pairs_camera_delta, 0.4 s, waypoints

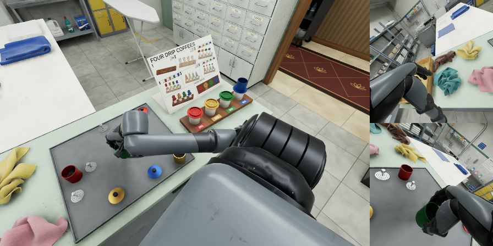R -247 100 646, -1 64 77, -89 -36 28, 46, tips 17 17 123, 26 79 125, 6 79 125, -13 42 56. L -586 349 95, 1 64 77, 89 35 -30, 96, tips 17 13 122, 29 -106 123, 6 -107 125, -18 -107 121. Base. Head -52 50. Camera 659, 0 -64 -77

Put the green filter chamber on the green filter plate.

R: position x=+121 y=-90 z=+24 rotation rx=-0.2 ry=+13.0 rz=+15.1 grip=-15 thumb thumb_x=+1 thumb_y=+12 thumb_z=-2 index index_x=-1 index_y=-7 index_z=-1 middle middle_x=+0 middle_y=-7 middle_z=-1 ring ring_x=+0 ring_y=+0 ring_z=+0 | L: position x=+0 y=+0 z=+0
